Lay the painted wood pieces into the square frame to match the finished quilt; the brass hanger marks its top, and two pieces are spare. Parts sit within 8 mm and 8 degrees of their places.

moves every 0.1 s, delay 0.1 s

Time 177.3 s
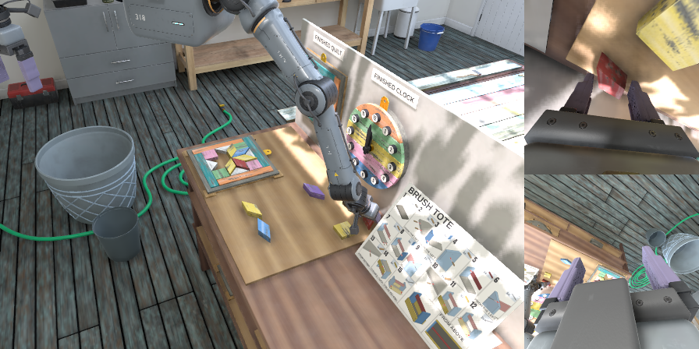C539 R363605455500600500409500541094e338526526 L597753498543580541422511561055e536632493

hold
hold
L500500500
L500500500500500500472
L500501501
hold
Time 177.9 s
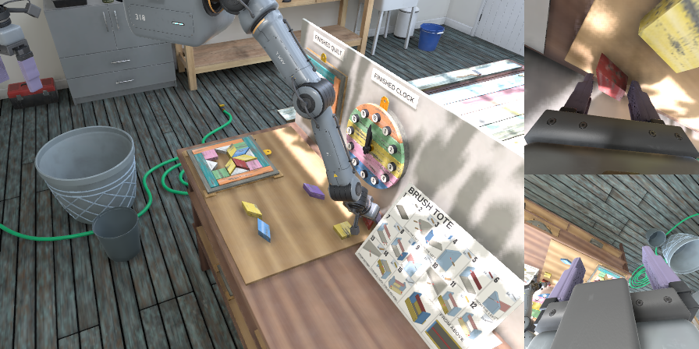C539 R363605455500600500409500541094e338526526 L597754498543580541422511561055e536634494

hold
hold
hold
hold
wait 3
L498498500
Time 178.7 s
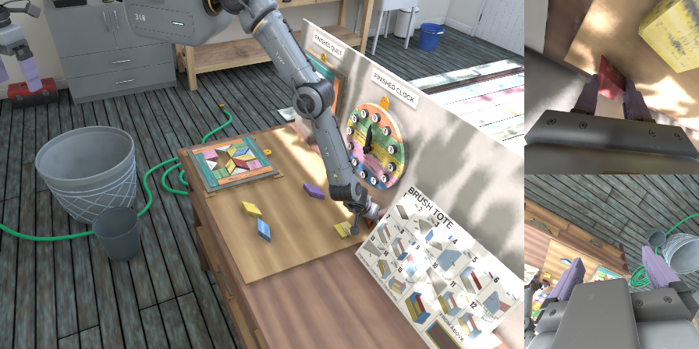C539 R363605455500600500409500541094e338526526 L597754498543580541422511561039e536634494

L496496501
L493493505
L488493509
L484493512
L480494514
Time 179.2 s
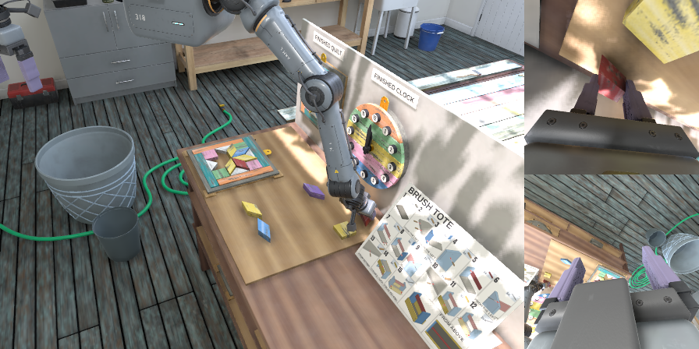C539 R363605455500600500409500541094e338526526 L593751501544580541422511561039e543625492

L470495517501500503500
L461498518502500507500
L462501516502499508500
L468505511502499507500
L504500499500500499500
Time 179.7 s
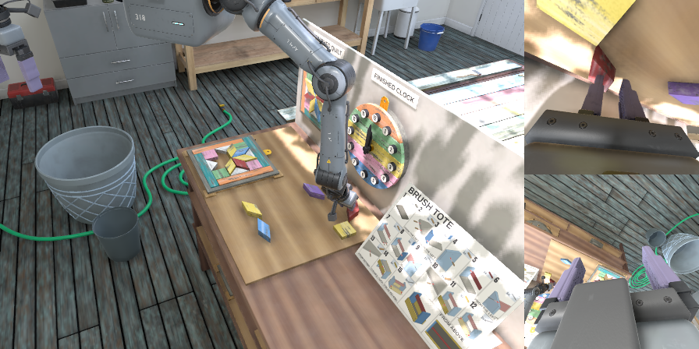C539 R363605455500600500409500541094e338526526 L576749509537583542421504561028e548618492

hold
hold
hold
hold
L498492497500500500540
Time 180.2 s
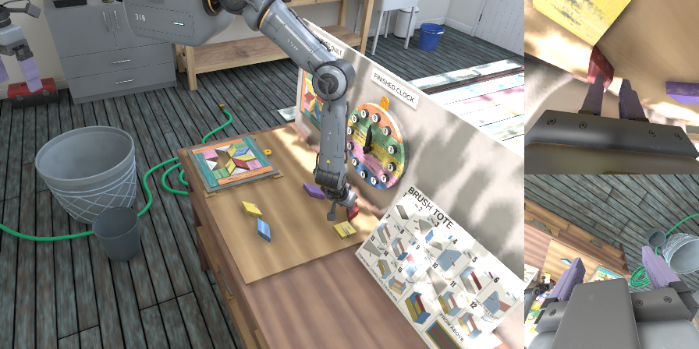C539 R363605455500600500409500541094e338526526 L578749509538582542421505562027e548619492

L496485495499497501540
L495485493495482504540
L494489494491466508540
L495491492488459509540
L497493489488462507540
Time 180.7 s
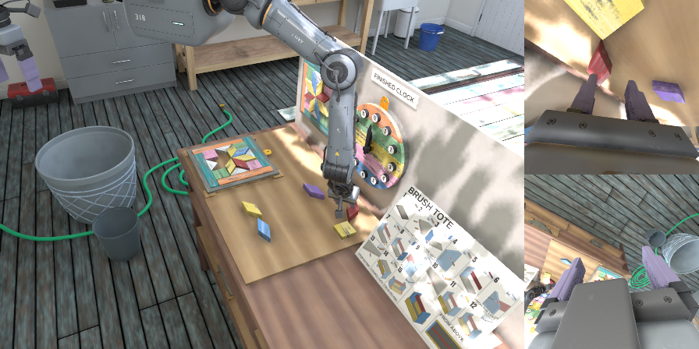C539 R363605455500600500409500541094e338526526 L575743506517589543405503531060e555608494

L501497488493476504527
L505500489
L504501494
hold
L500501501500500500500
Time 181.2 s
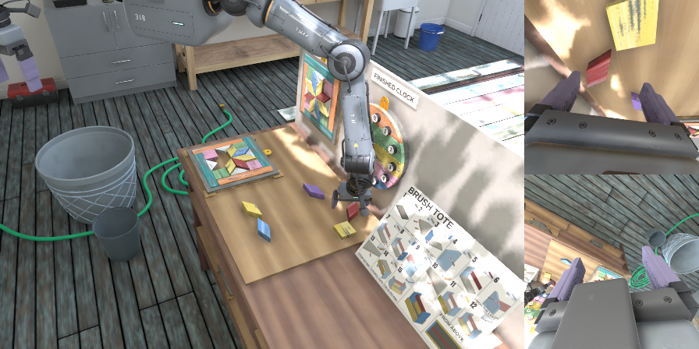C539 R363605455500600500409500541094e338526526 L576742501501593538400500502093e556607495

hold
L500500500
hold
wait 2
L502507504
L504514507
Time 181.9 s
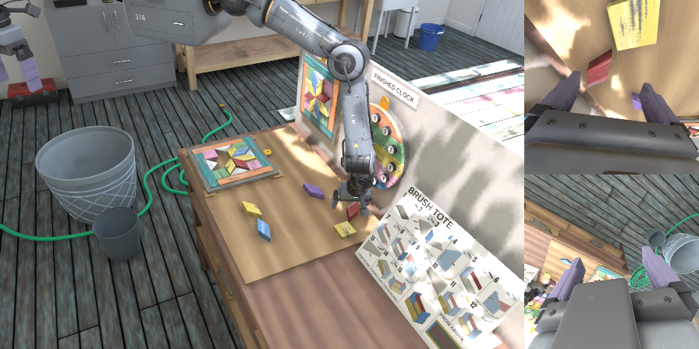C539 R363605455500600500409500541094e338526526 L576742501501593538400500502093e556608496

L502518509
L501518508
L500515507
L500511504
hold
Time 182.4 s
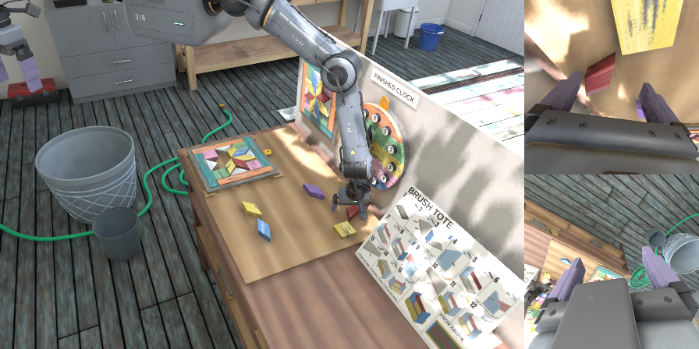C539 R363605456500600500409500541094e338526526 L577752505500593538400500502093e552617498

hold
L500500500
L500500500500499500460
L500500500500499500460
L500501500500500500460
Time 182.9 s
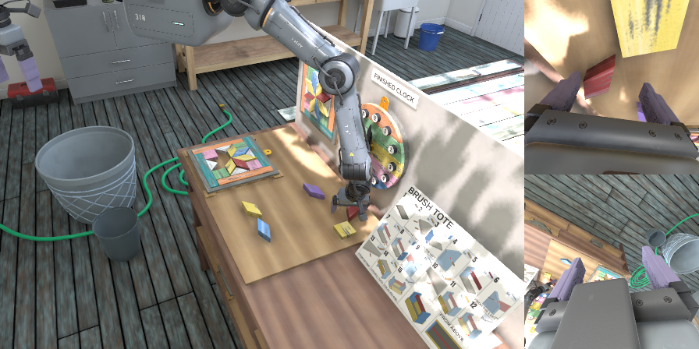C539 R363605455500600500409500541094e338526526 L577752505500593538400500501093e552617498

L500501501500500500460
L499500501500500500460
L500500500500500500467
hold
hold
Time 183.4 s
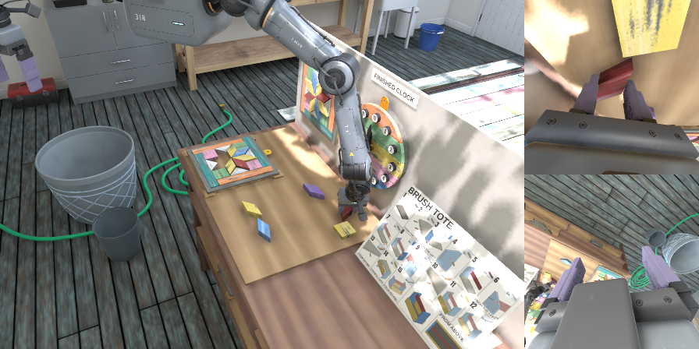C539 R363605455500600500409500541094e338526526 L577752506500593538400500501039e552617498

hold
hold
L499494499
L496486499
L492475500
L484467503500501500500
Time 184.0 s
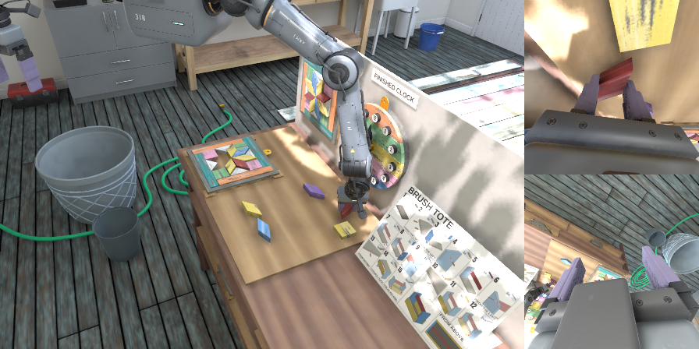C539 R363605455500600500409500541094e338526526 L574744506501593537400500502039e556610497

L470469514500506500500
L456477527500512500500
L447488538500520501500
L445496542501527501500
L444501543501531500500
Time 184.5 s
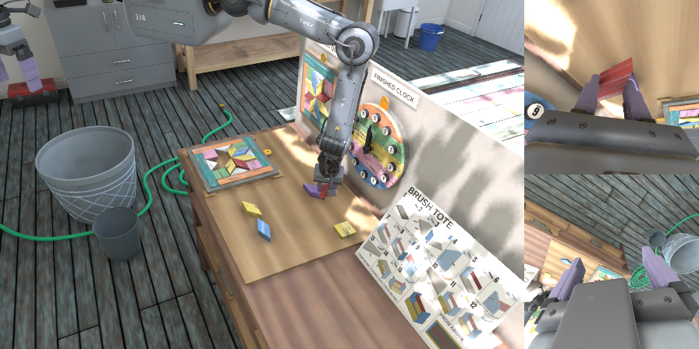C539 R363605455500600500409500541094e338526526 L552736521512593535405500531039e560597497

L445502542500533500500
L446501542500533500500e486535500
L446501541500532500500e480543500
L445501539500532500500
L446501540500533500500
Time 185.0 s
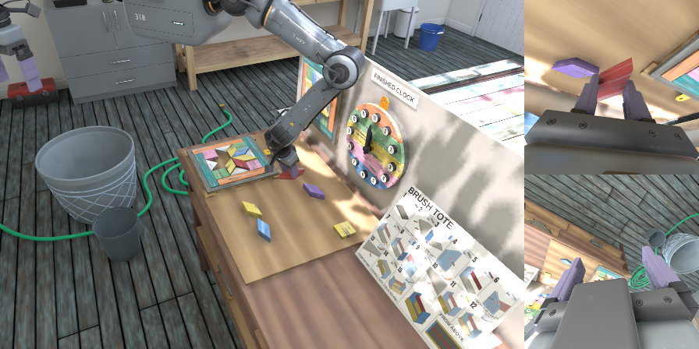C539 R363605455500600500409500541094e338526526 L522736544530593522441500581039e551618498

L445501540500533500500
L445501539500532499500
L444501539499532499500
L442501540499532500500e460548576
L443501541500532500500e463533577
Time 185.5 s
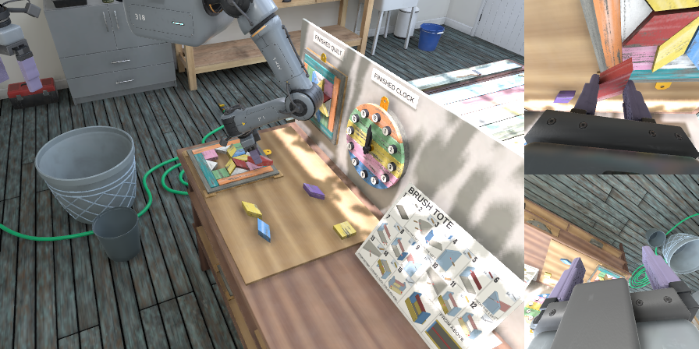C539 R362605455500600500409500541094e338526526 L490737566536593500500500600039e528650521

L447501541500530499500e457524559
L447501537499523500500e451518541
L450502535500515500500e450513532
L460505531500508500500e454509521
L469508524e461506512
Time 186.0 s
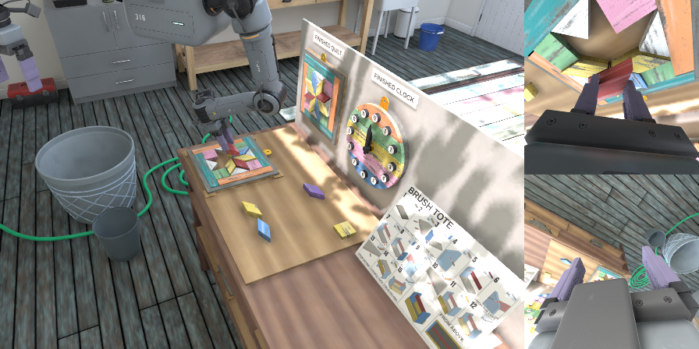C539 R362605456500600500409500541094e338526526 L463738586535593486537500593039e502659544

L481510514e471504503
L490510507e481502498
L497506503
L500502501
hold
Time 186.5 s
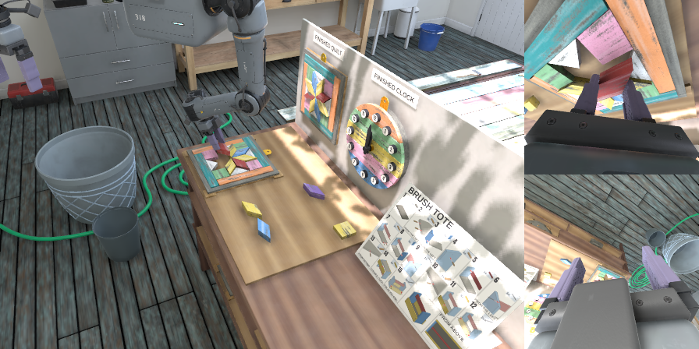C539 R363605455500600500409500541094e338526526 L457742591534593486537500593039e493661545

hold
L500502499
L500505499
L499505500
L499504500
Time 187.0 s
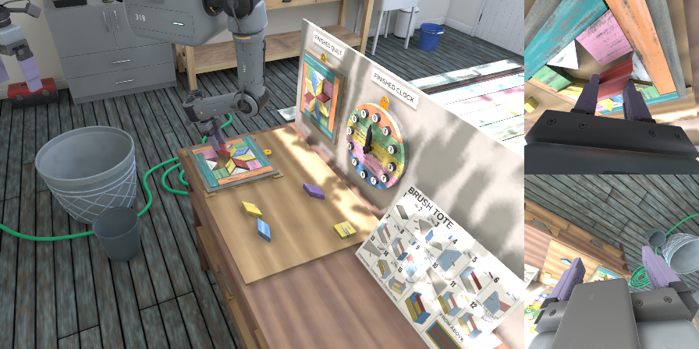C539 R363605455500600500409500541094e338526526 L457743590534593486537500593039e491661544

L501505500
L502507500500500499500
L501507501
L500508501
L499509502
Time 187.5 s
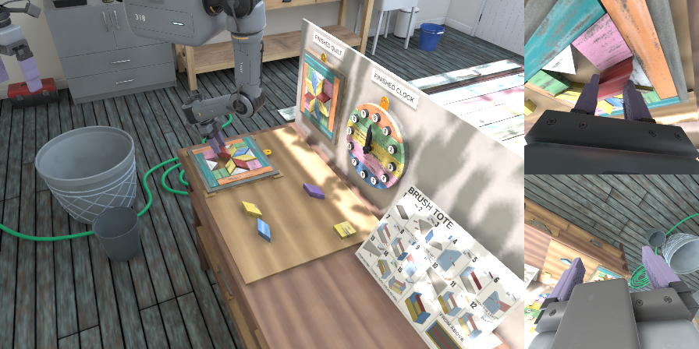C539 R363605455500600500409500541094e338526526 L458748591535592486537500593039e488661542

L498510502501500500510
L498507501501500500507
hold
L500500501
hold
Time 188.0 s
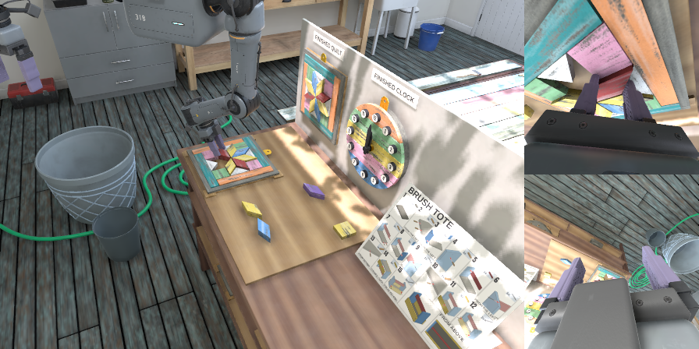C539 R363605455500600500409500541094e338526526 L457750591535593487537499593046e484661541

hold
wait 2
L500491500500500500510
L502482497500499500500
L509477484500493501500
L515478468500485502500
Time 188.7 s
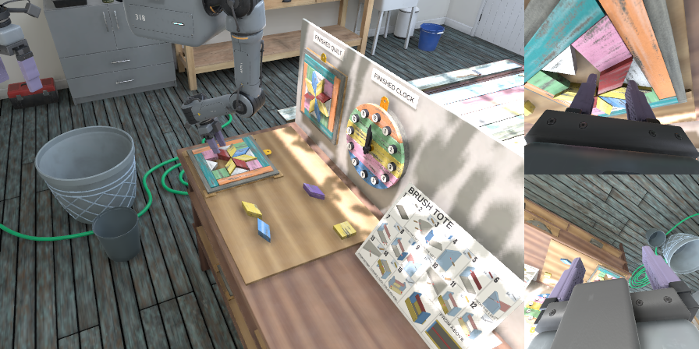C539 R362605456500600500409500541094e338526526 L458743589535593489533499594056e494661543

L518487461500471503500
L517496463500459505500
L514501465499453506500
L513502466498452505500
L512501468497453505500e544477467
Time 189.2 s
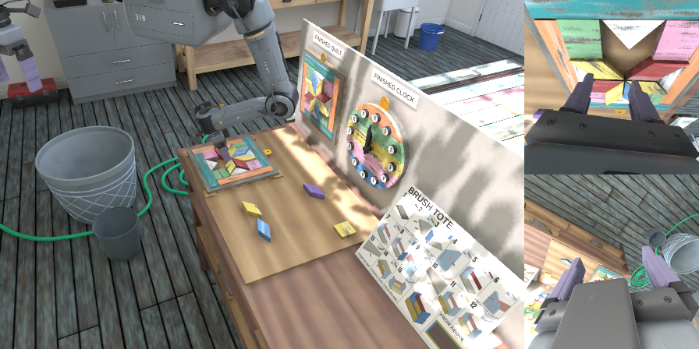C539 R363605455500600500409500541094e338526526 L467740569526596512460500592056e521654528

L512501468496453505500e544472471
L512502466496453505500e541471479
L511502465495453504500
L512501465494453502500
L512501465494453501500
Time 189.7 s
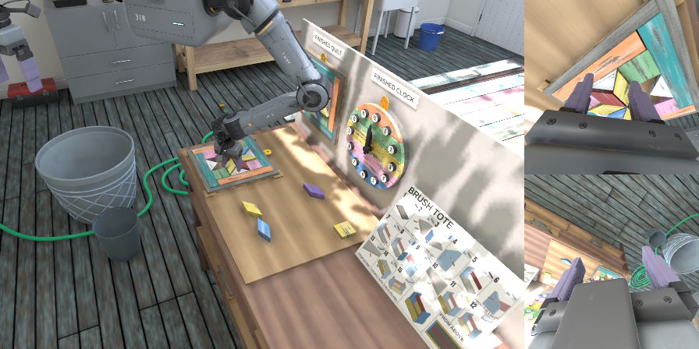C539 R363605455500600500409500541094e338526526 L473741550505598517403501524056e542639519

L513502464494453501500
L514502464494453500500
L514502463494453498500
L514502463495453497500
L516501462495453496500
